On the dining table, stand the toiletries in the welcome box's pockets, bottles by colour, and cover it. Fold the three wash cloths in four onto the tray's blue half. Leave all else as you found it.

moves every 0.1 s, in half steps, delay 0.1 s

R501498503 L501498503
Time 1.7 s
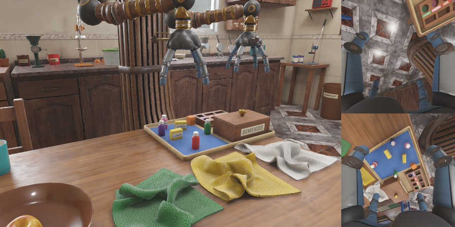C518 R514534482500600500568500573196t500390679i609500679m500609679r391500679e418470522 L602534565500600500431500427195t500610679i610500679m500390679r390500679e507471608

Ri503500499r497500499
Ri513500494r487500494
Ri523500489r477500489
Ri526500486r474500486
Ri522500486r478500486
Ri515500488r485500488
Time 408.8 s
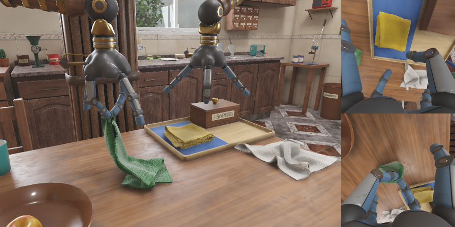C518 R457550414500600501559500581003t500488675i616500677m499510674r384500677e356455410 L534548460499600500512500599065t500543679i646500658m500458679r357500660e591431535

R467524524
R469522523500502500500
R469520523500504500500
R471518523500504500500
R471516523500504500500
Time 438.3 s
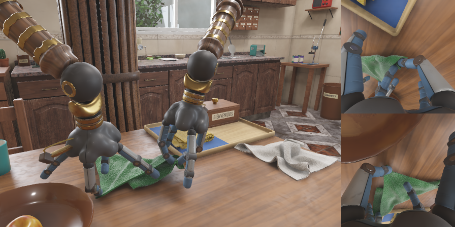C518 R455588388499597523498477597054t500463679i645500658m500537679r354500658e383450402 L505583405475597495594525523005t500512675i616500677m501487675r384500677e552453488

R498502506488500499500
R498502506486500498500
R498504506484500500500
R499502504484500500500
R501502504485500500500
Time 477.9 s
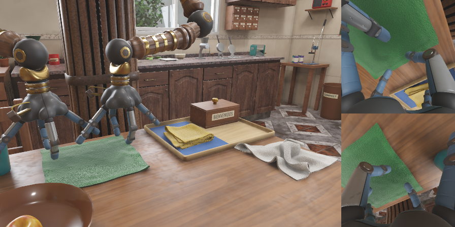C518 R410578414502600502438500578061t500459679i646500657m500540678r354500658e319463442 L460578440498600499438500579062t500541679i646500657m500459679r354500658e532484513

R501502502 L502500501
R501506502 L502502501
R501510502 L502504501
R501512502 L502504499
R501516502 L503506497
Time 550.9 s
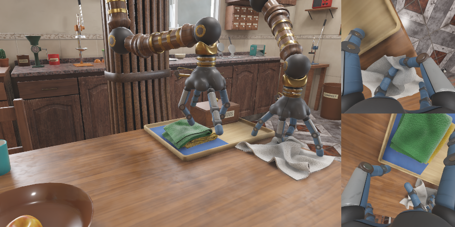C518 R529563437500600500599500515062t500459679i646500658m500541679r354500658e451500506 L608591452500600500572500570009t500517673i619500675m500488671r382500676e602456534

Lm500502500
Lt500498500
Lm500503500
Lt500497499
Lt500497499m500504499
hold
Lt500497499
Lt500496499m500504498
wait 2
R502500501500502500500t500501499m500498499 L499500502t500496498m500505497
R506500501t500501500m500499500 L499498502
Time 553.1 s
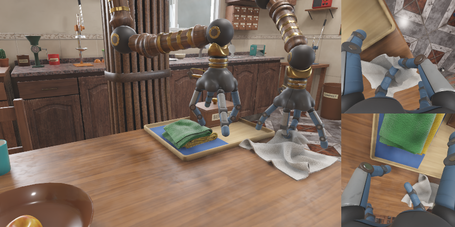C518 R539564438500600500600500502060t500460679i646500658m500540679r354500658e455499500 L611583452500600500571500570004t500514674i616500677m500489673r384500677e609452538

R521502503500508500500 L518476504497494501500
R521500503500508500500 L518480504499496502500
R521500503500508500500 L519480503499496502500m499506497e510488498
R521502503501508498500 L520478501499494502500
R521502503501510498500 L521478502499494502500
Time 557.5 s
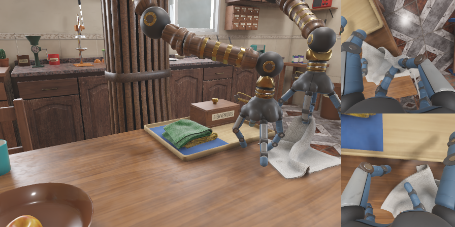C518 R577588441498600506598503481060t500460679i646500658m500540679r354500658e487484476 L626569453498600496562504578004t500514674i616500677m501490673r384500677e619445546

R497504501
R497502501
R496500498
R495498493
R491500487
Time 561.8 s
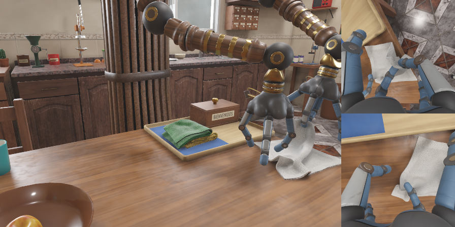C518 R581581429499600503591502458060t500460679i646500658m500539679r354500658e491480472 L626574454475597498568519571004t500513674i616500677m500489673r384500677e611451539

R529502537496520498500 Lm500507496
R528504534496520498500
R523508525498514499500
R514512516
R509512509
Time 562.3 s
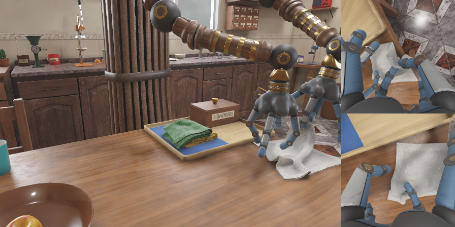C518 R588583436499600500584501446060t500460679i646500658m500539679r354500658e496479475 L626574454474596498568520571004t500513675i616500677m501489674r384500677e610451538

R505516507
R504516504
R501512503
R501508503
R498506504
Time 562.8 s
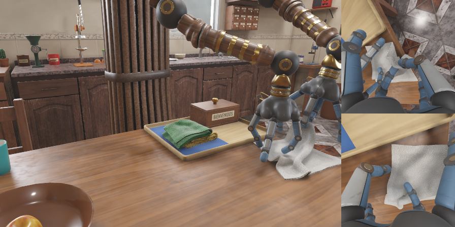C518 R590588437499600500584501446060t500460679i646500658m500539679r354500658e501475475 L626574454474596498568520571004t500513675i616500677m501489674r384500677e610451538

R499502502
hold
hold
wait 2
R495496502
R495494502 L494496504
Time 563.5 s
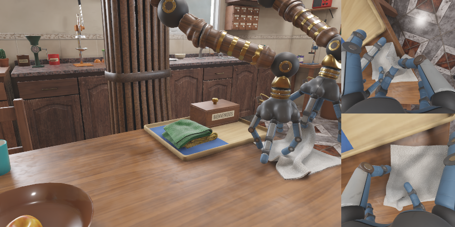C518 R590589438499600500584501446060t500460679i646500658m500539679r354500658e503474475 L626574454474596498568520571004t500513675i616500677m501489674r384500677e610451538

L494494504
hold
hold
L499498502500502500500
R496494500 L499498502
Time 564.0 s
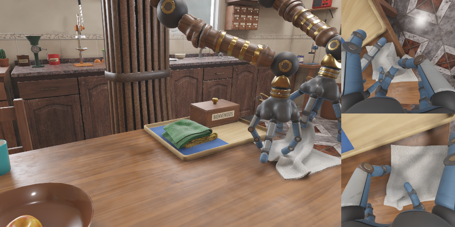C518 R590588438499600500584501446060t500460679i646500658m500539679r354500658e502475475 L626573454474596498568520571004t500513675i616500677m501489674r384500677e610451539

R496492500 L500498504498504499500
R495490502 L505500507497508496500
R496488503t500501500 L510502507496510494500
R498492504500502500500 L512504508496512494500
R499496506500504500500 L514506507496516494500
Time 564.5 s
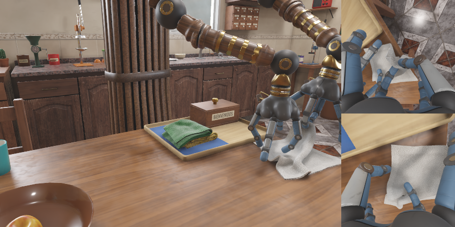C518 R590586438499600500584501446060t500460679i646500658m500539679r354500658e501476475 L628574455476597498572519566004t500513675i616500677m500489674r384500677e610451539

R500498509498504499500 L516506508495516491500
R501498512498506499500 L515504510495516491500m500507496
R504496515500508500500 L515504510495516491500
R505496516500510500500 L516506508495516491500e491496487
R505496516501510498500 L515506510496516494500t500495498e492496485
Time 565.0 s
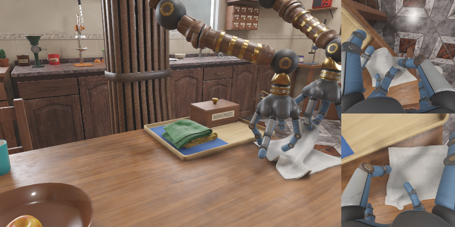C518 R591586440499600500581500442059t500461679i646500658m500539679r354500658e501476477 L633577456482598497583516554004t500513675i616500677m500489673r384500677e611451540

R505496518501510498500 L516504508496514494500e492500489
R503498517500508500500 L512504508496512494500
R504500515498506499500 L510502507496512494500m500508496
R502502514 L506500505498510495500t500495497
R499502511 L503498504497506496500
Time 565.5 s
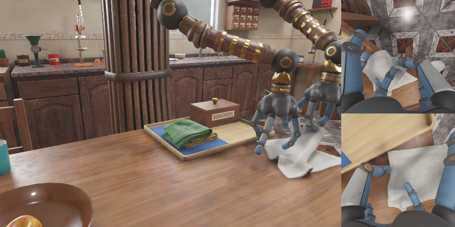C518 R594586444500600499576500435059t500461679i646500658m500539679r354500658e502476479 L638579458487599496590513541004t500513675i616500677m500489674r384500677e612451541

R500500509 L499498502
R500500509 Lm501508495
R499500506 Lt500494497
R496500503
R496498503
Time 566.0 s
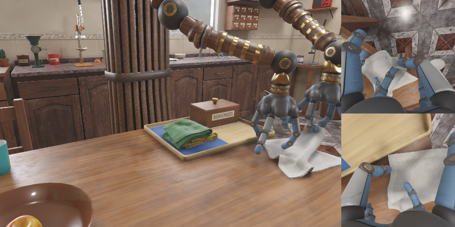C518 R594587447500600499576499435059t500461679i646500658m500539679r354500658e503476480 L639580458488599495591513538004t500513675i616500677m499489674r384500677e612451542

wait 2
L496496503
Lm501509495
R501498503
R508498506
R511498510
R509500509
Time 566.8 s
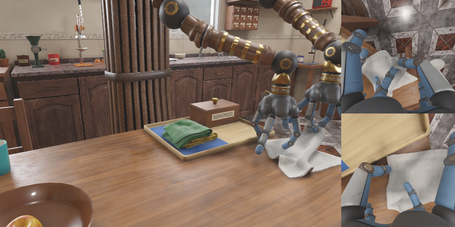C518 R596588448500600499576499435059t500461679i646500658m500539679r354500658e504475480 L639580458489599495591513539004t500513676i616500677m499489674r384500677e612451542

R506498505
R503496504
R498498504
hold
hold
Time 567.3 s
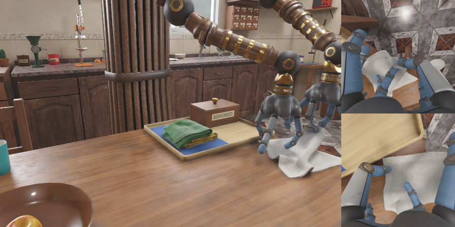C518 R598588449500600499576500435059t500461679i646500658m500539679r354500658e508473480 L639580458488599495591513539004t500513676i616500677m499489674r384500677e612451542

R496498500
R496504500
R496506500
hold
hold
R495500502
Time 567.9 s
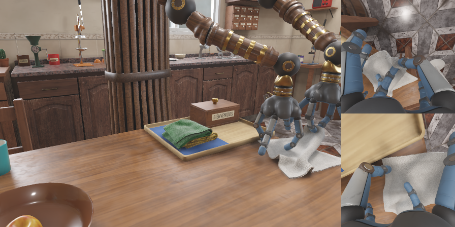C518 R598589449500600499576500435059t500461679i646500658m500539679r354500658e509472480 L639580458488599495591513539004t500513676i616500677m499489674r384500677e612451542

hold
R495500502m500499500
hold
hold
Rt500502500m500498500
R495502502t500503499i499500501m500495498
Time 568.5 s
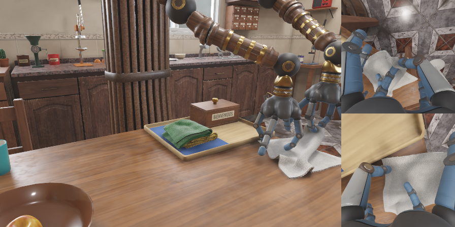C518 R598590449500600499576500435058t500461679i646500658m500539679r354500658e510471480 L639580458488599495591513539004t500513676i616500677m499489674r384500677e612451542

Rt500506498i493500506m500490497r504500503
Rt500507498m500489496r509500507
R495500502i492500506
Rt500504499i492500506m500495498r508500506
R495500502t500503499i492500506m500497499r508500506
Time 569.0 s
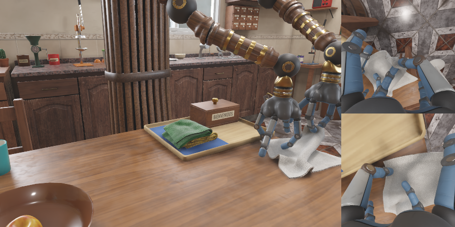C518 R598590449500600499576500435039t500469676i638500664m500527675r362500664e510471480 L639580458488599495591513539004t500513676i616500677m499489674r384500677e612451542

R495502502i492500505m500497500r508500505
Ri492500505r508500505
Rt500500501i492500505m500499501r508500505
Rt500501501i492500505m500499500r508500505
R496500500i491500505m500498500r509500505
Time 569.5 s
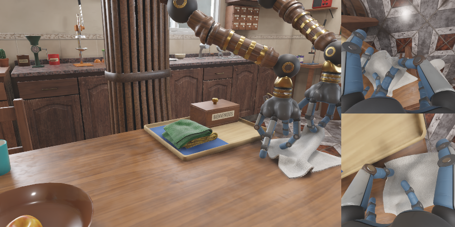C518 R598591449500600499576500435034t500472676i626500672m500525675r374500672e511470480 L639580458489599495591513539004t500513676i616500677m499489674r384500677e612451542

R496502500t500502500
Ri495500502m500497499
R496500500t500502500i496500502r503500501
Rr503500501
Rr503500501
Rm500498500
Rt500500501
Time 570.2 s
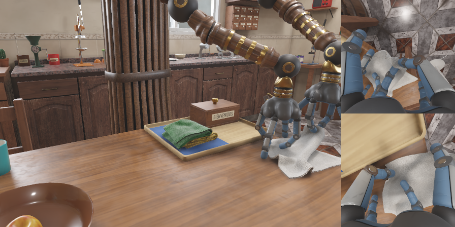C518 R598591449500600500576500435026t500475675i616500677m500521675r384500677e511470480 L639580458488599495591513539004t500513676i616500677m499489674r384500677e612451541

R495500502
Rt500501501
Rm500498500
hold
Rt500501500
Rm500498499
hold
hold
Rt500500501m500499500
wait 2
Rt500500501m500499500
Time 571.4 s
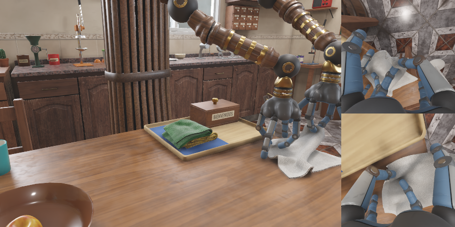C518 R598591449500600500576500435019t500479675i616500677m500518674r384500677e511470480 L639580458489599495591513539004t500513676i616500677m499489674r384500677e612451542

Rm500498500
Rt500503499i501500499m500495498r499500500
Rt500505498i500500499m500491496
Rt500505498
Rt500504499m500494497r501500500
R496498500
R496500500t500502500i500500501
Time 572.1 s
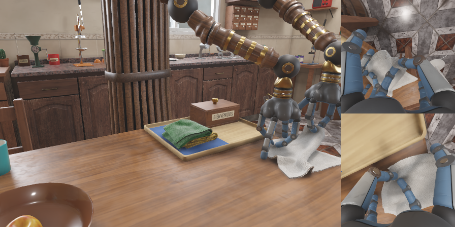C518 R598591449500600499576500435004t500486673i616500676m500509671r384500677e511470480 L639580458488599495591513539004t500513676i616500677m499489674r384500677e612451542

Rm500498500
hold
Rt500501500m500497499
Rt500502500m500497499
R496500500m500497499
Rm500496499
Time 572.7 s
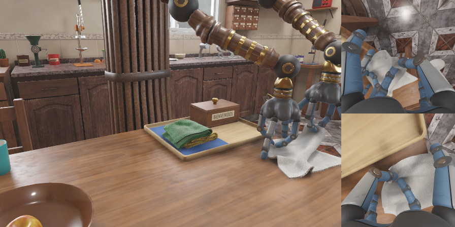C518 R598591449500600499576500435002t500487673i616500677m500509671r385500677e512469480 L639580458489599495591513539004t500513676i616500677m499489674r384500677e612451542

Rt500503499
hold
Rm500496498
Rm500495498
hold
Rt500504499
Rm500495497
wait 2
R493500501t500504498m500494497 L496494503
R493496501 L495492502
R491490500 L495488502
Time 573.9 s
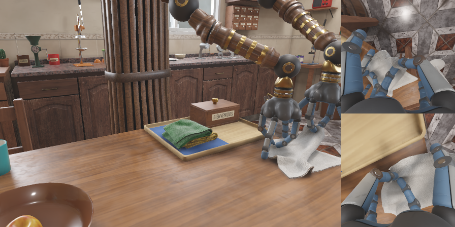C518 R598591449500600499576500435001t500487675i616500677m500508673r385500677e512469480 L639580458489599495591513539004t500513676i616500677m499489674r384500677e612451542

R491484500t500505498 L496486503
R491476500 L495482502
R491472500m500493496 L492482503
R491474500 L492480503
R492476498t500506497 L495480502
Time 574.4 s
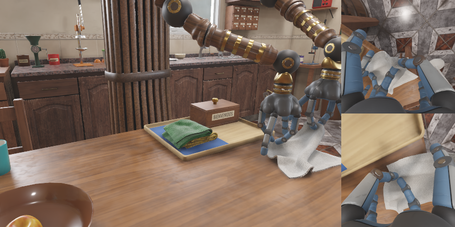C518 R597586449500600499576499435001t500488675i616500677m500508674r385500677e504475480 L639576459489599495591512539004t500513676i616500677m499489674r384500677e616449546

R494478499 L496484500
R494482499 L495486502
R494484499m500492495 L496488503
R496488500 L497490501
R496494500
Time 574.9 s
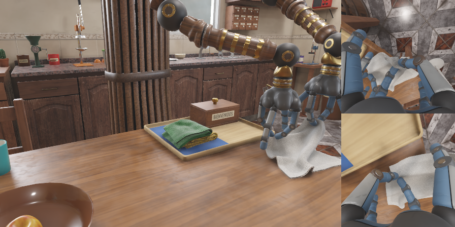C518 R596581448500600499576499435001t500488675i616500677m500509674r385500677e501477480 L638573459489599495591512539004t500513676i616500677m499489674r384500677e618448547

hold
L495498502
hold
hold
hold
R496492500 L495492502500498500500
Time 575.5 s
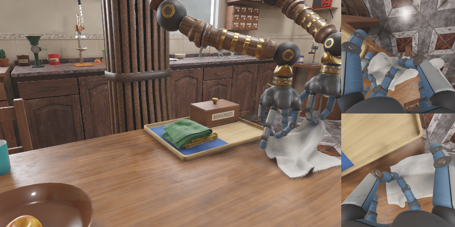C518 R596581448500600499576499435001t500488675i616500677m500509674r385500677e501477480 L638573458489599495591513539004t500513676i616500677m499489674r384500677e618448547

R494486499500498500500 L493488501500496500500
R489478499 L490480502501492498500
R486470497501496498500 L486474502501490498500
R482462496501494498500 L484470501500488500500
R480458495498494499500 L480466499500486500500e513484506
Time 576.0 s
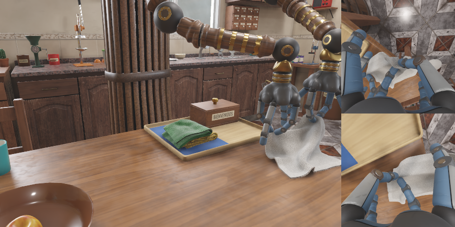C518 R595577448501600499577499436001t500488675i616500677m500509674r385500677e498480480 L637569459490599495589512544004t500513676i616500677m500489674r384500677e620446550

R479456494498494499500 L479462501500484500500e516480508
R479456494500494500500 L478462500500484500500m500509495
R477458493500494500500 L476464499502486501500
R475458492500494500500 L474464498502486501500
R474460489500494500500 L470466497500484500500
